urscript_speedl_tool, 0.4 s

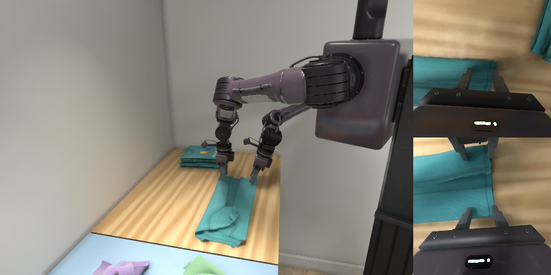R 187 575 1066, -33 94 9, 26 0 96, 46. L 62 578 1100, 0 100 0, 26 0 97, 46. Base. Camera 610, -1 34 94, 100 3 0

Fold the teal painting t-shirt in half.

speedl(in_tool([-0.003, -0.005, 0.008, 0.01, -0.01, 0.00]), a=5) # right
rq_move(148) # right
speedl(in_tool([0.001, -0.005, 0.009, 0.00, 0.00, 0.00]), a=5) # left
rq_move(147) # left
set_base([0.000, 0.000, 0.000])
